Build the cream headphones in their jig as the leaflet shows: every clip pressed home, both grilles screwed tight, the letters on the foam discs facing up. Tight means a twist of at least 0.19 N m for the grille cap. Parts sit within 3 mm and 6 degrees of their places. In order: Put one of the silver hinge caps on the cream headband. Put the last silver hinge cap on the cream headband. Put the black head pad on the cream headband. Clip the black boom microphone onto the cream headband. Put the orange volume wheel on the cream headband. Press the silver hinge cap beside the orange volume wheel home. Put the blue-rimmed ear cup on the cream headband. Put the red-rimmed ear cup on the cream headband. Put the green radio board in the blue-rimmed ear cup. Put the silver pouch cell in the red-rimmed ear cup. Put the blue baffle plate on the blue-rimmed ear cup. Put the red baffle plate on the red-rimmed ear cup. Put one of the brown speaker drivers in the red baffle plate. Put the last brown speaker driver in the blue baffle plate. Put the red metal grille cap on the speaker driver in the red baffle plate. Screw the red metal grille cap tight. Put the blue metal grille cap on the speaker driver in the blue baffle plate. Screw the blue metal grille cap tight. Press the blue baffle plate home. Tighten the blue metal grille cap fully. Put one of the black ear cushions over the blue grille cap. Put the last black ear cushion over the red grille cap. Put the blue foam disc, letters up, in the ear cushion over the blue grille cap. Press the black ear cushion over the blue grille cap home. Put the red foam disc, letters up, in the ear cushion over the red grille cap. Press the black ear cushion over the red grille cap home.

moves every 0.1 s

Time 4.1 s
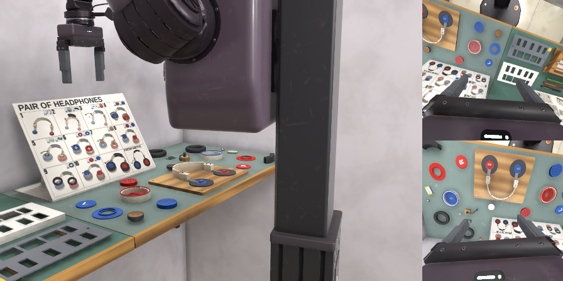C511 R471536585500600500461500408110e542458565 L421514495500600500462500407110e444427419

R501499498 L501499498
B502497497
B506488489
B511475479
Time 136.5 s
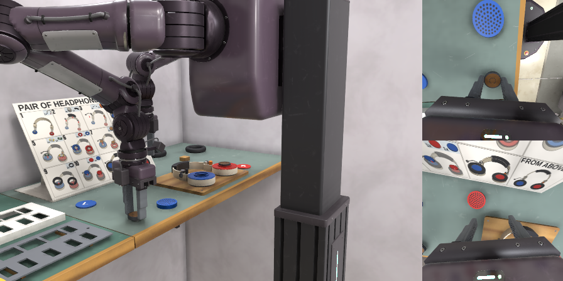C511 R446578558500600500535500594071e506481590 L452594477500600500574500432038e409489429

hold
hold
hold
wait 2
L504493505
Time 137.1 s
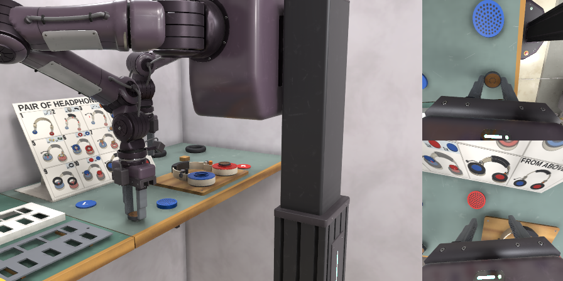C511 R446578558500600500535500594071e506481590 L452594477500600500574500433038e409489429

L509487513
L517486525
L523487536
L527488543
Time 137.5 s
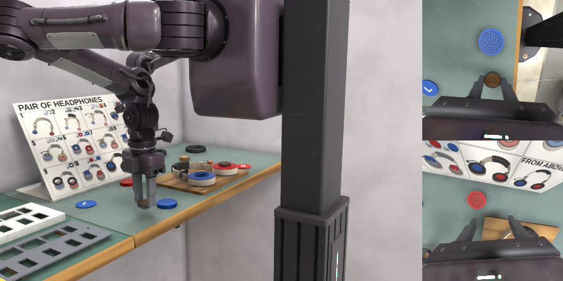C511 R446578558500600500535500594071e505481590 L458588487500600500574500433038e409487443

Re499500499 L529490545e512499558
L529491545e516500555
L529490544e520498550
L529490544e525486549
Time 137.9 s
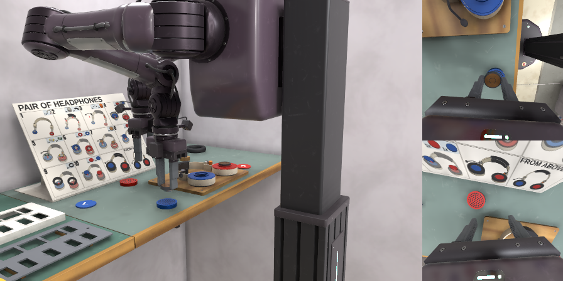C511 R446578558500600500535500594071e505480590 L468585505500600499574500433038e416487468

L528491544e528486545
L528491544
L528491544
L526493542e533490533
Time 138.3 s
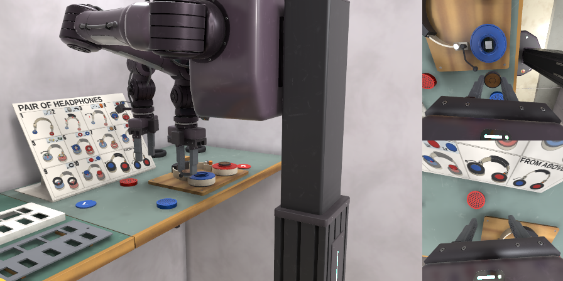C511 R446578558500600500535500594071e505480590 L482580528500600499574500433038e429483487

L524495538e533487529
L518499529
L512503518
L505505507
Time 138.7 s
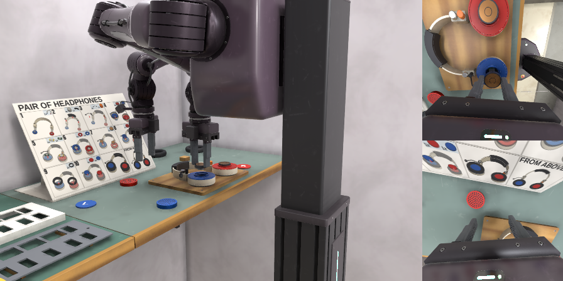C511 R446578558500600500535500594071e505480590 L490580541500600499574500433038e440481497

L501506501
hold
hold
hold
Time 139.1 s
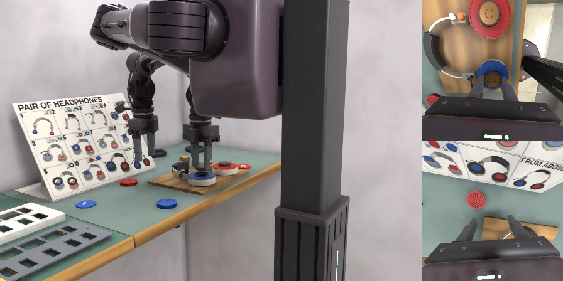C511 R446578558500600500535500594071e505480590 L490582542500600500574500433038e441482497

hold
hold
hold
L499499497
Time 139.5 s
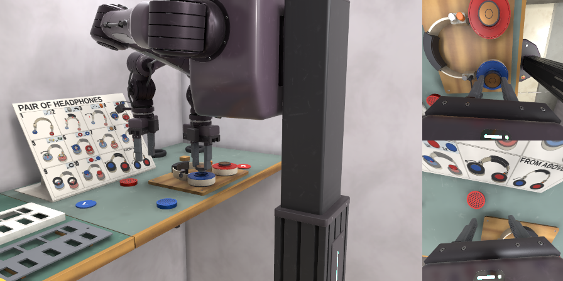C511 R446578558500600500535500594071e505480590 L490582542500600500574500433038e441482497

hold
hold
hold
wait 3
L500501499
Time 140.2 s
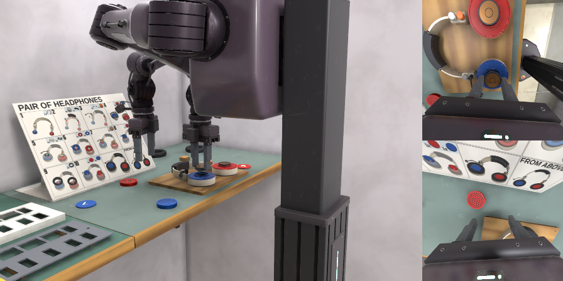C511 R446578558500600500535500594071e505480590 L490582542500600500574500433038e441482497

L500503499
L501506498
L501509498
L500509499
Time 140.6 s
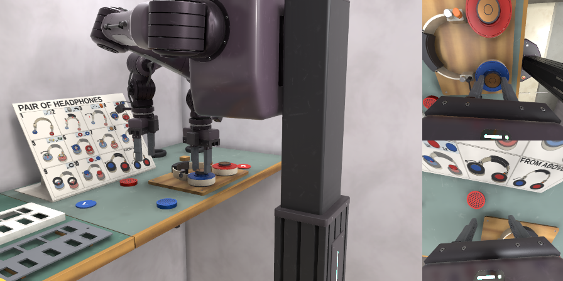C511 R446578558500600500535500594071e505480590 L490585542500600500574500433038e441483498

L500507499
L500504499
hold
hold
L500499499
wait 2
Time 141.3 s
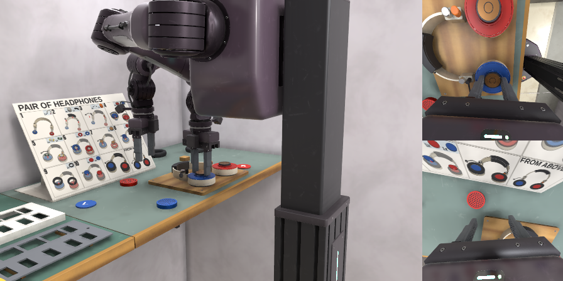C511 R446578558500600500535500594071e505480590 L490587542500600500574500433038e441484498

hold
L501500498500500500514
L501500498500500500510
hold
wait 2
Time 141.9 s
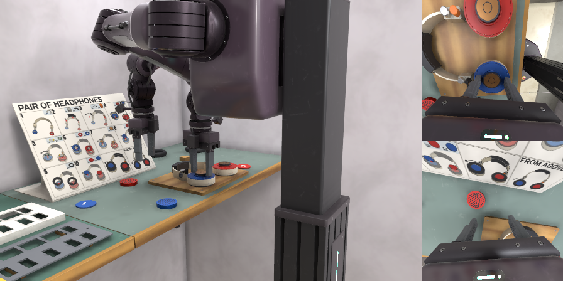C511 R446578558500600500535500594071e505480590 L490587542500600500574500433048e441485498

L500499499
hold
hold
R493503494 L499492496
R484508489 L497485492
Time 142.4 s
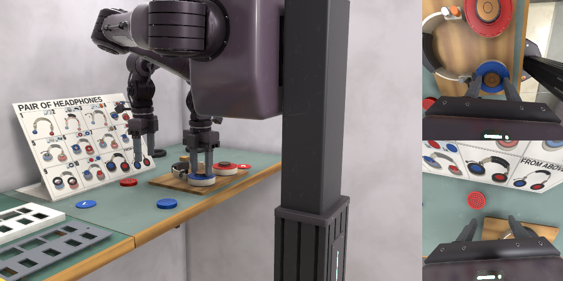C511 R445579558500600500535500594071e504481589 L490585541500600500574500433048e441484497

R475514485 L493485486501498500500
R471520483 L491489482501495500523
R478521486 L491492480500487500500
R489517492 L492494480499477500500
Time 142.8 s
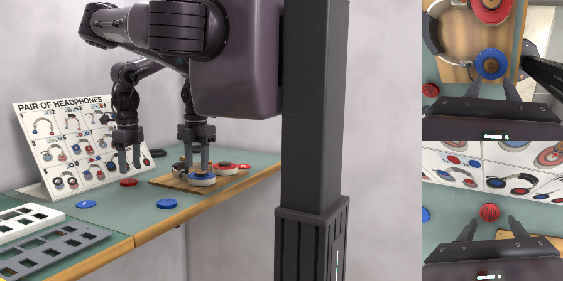C511 R434587552501600500534500594071e494486581 L487580534500600500580500440048e435481492

R497512497 L492496481499467500500
R500507499 L492497481500459500500e486497486
R501503500500500501500 L492497480500454500500e485495485
L491498480500452500500e489493487
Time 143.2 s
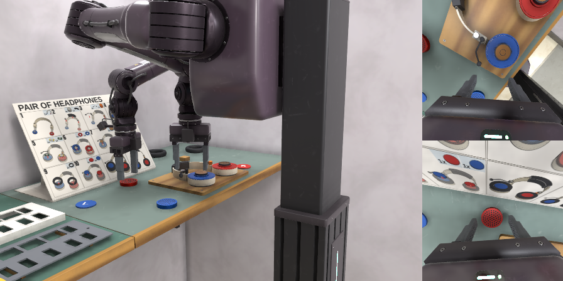C511 R433591551500600500534500594071e493489580 L483579526500600500600500495071e428481486

L491499479500452500500e487496485
R500499499 L491498480500452500500e485501483
L491498480500454500500e490496486
L491499480500457500500e490496485
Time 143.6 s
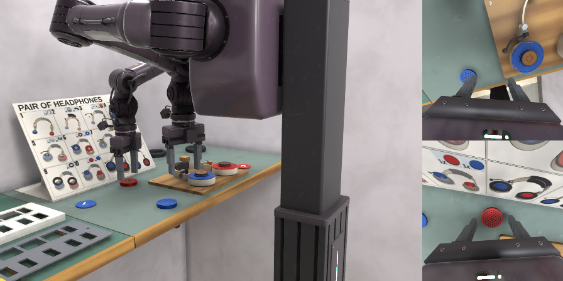C511 R433591551500600500534500594071e493489580 L479578518500600500578500562071e423480480

L491499480500466500500e487501482
L491498480499476500500
L492499481499486500500
L493500483500493500500
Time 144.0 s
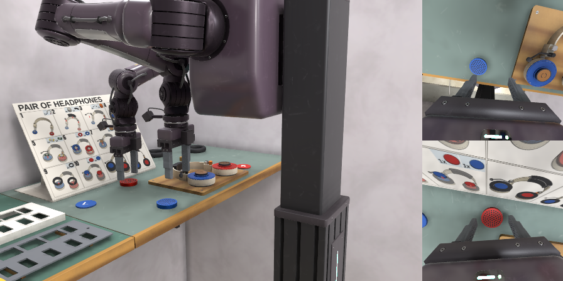C511 R433591551500600500534500594071e493488580 L475578510500600500550500587071e419480473

L495500487
L497500492
L499499496
hold
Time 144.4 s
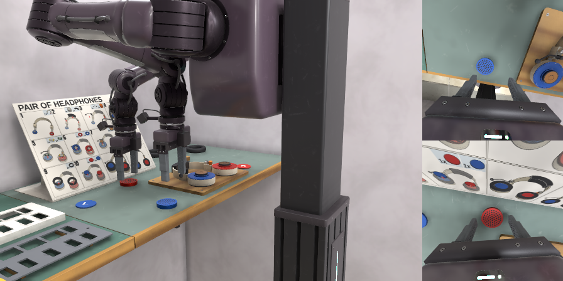C511 R433591551500600500534500594071e493488580 L473578506500600500546500589071e417480469

hold
L501500500
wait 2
L501500500
R500499499
hold
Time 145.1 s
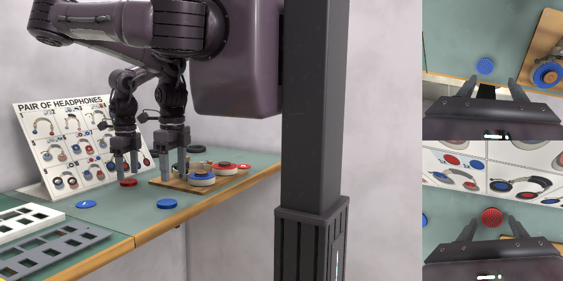C511 R433591551500600500534500594071e493488579 L473578506500600500546500589071e417480469

hold
hold
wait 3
R502506498
R503511497
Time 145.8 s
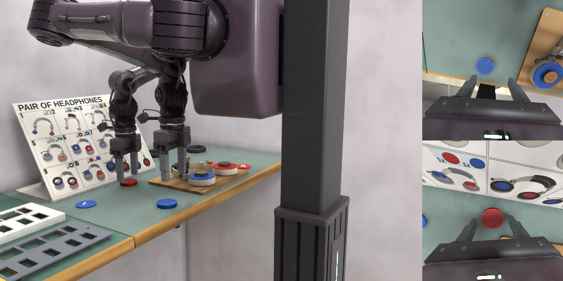C511 R433593550500600500534500594071e492489579 L473578506500600500547500589071e417480469

R502511498
R501508499
R501505499
hold
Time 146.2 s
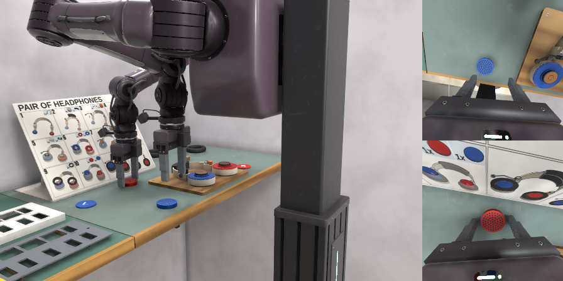C511 R433596550500600500535500594071e492491579 L473578506500600500547500589071e417480469

hold
R501499499500500500460
R501499500500500500460
R501499500500500500460
hold
R501499499500500500460
R501499499500500500460
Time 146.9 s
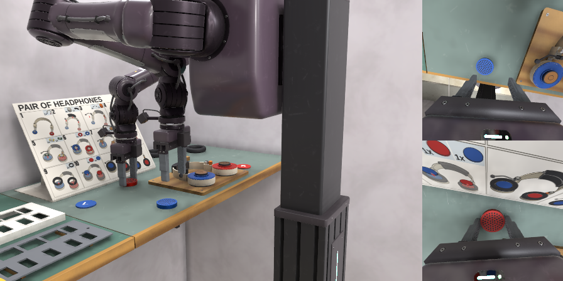C511 R433596550500600500535500594054e492491579 L473578506500600500547500589071e417480469

R501499499500500500490
R501499499500500500490
R500499499500500500490
hold
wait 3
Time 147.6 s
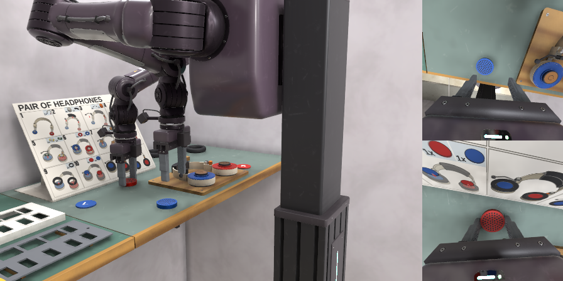C511 R433596550500600500535500594054e492492578 L473578506500600500547500589071e417480469

R503490500
R507481501
R518476504500498500500
R530477506500495500500
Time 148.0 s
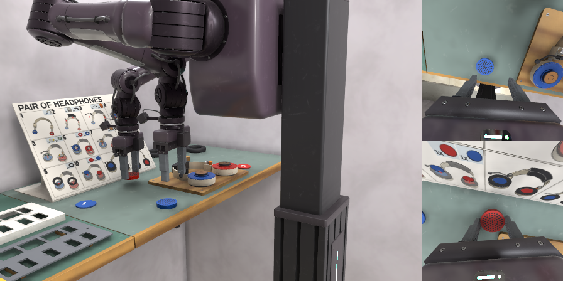C511 R436589551500600500533500594054e495487582 L473578506500600500547500589071e417480469

R538482508500488500500
R541488510500480500500
R542493510500471500500
R543495509501463499500e529485516
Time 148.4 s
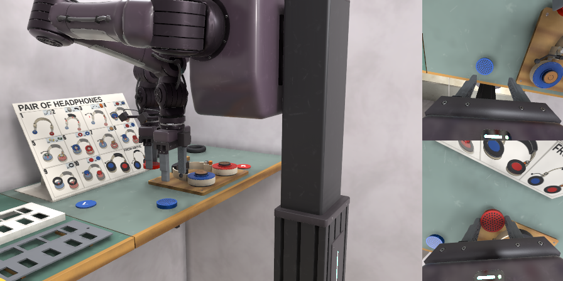C511 R453584556499600500504500600054e509481592 L473578506500600500547500589071e417480469

R542496508500457499500e527484512
R542496509500454499500
R543495509500453499500
R543496509500453499500e539496513
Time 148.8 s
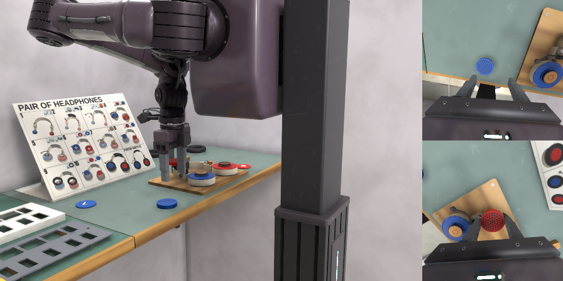C511 R470582559500600500448500585054e523475598 L473578506500600500547500589071e417480469

R542496509500453500500e542502511
R542496509500454500500e545509509
R542495509500458499500e549511507
R543496509501464499500e550506503
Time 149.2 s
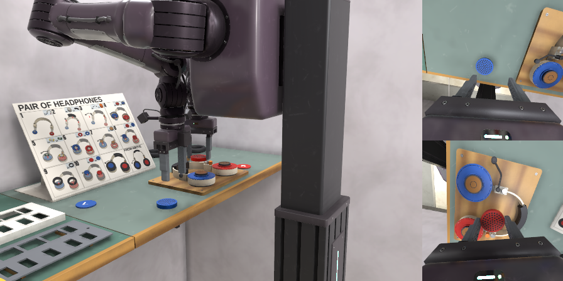C511 R490580564500600500403500524054e544478603 L473578506500600500547500589071e417480469

R542497509501474500500
R538499507500482499500 L500499499
R530503505500490499500e539515494
R520505504
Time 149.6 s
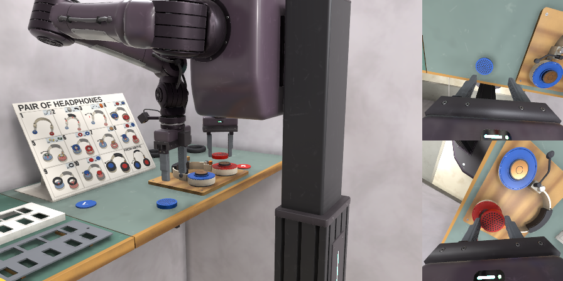C511 R507580568500600500400500495054e566482601 L473578506500600500547500589071e417480469

R510506501
R503506499
hold
R500500499
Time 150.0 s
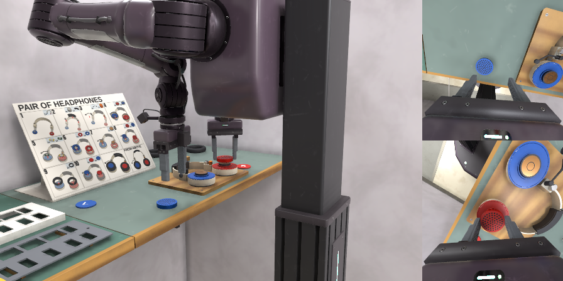C511 R509583569500600500400500495054e568484600 L473578506500600500546500589071e416480469

hold
hold
hold
hold
hold
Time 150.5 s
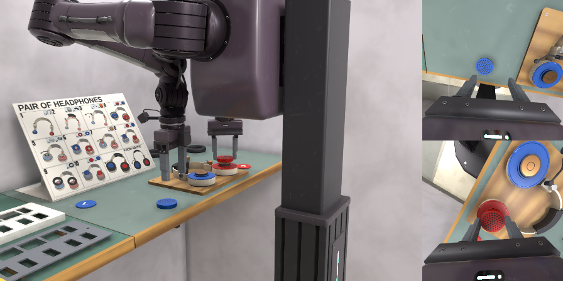C511 R509582569500600500400500495054e569484600 L473578506500600500547500589071e417480469

hold
hold
R500499498
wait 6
R500501499
R500503498
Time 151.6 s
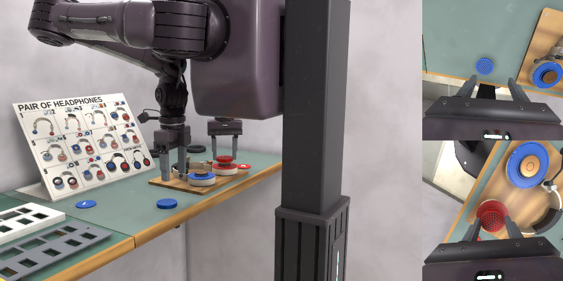C511 R509583569500600500400500495054e568484600 L473578506500600500547500589071e417480469

R500505498
R500507499
R500507499e498505501
R500505499e500506500
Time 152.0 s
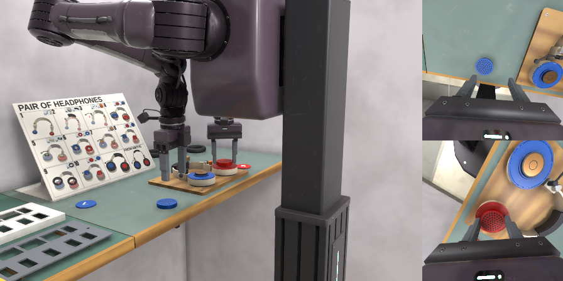C511 R509586569500600500400500495054e567485601 L473578506500600500547500589071e417480469

R501503499e501504499
hold
hold
R501503499500513500500
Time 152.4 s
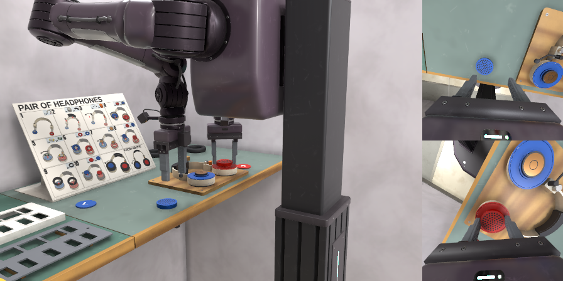C511 R509586569500600500400500495054e568486601 L473578506500600500546500589071e417480469

R501503499500528500500
R501503499500541500500
R501503499500549500500
R501503499500553500500
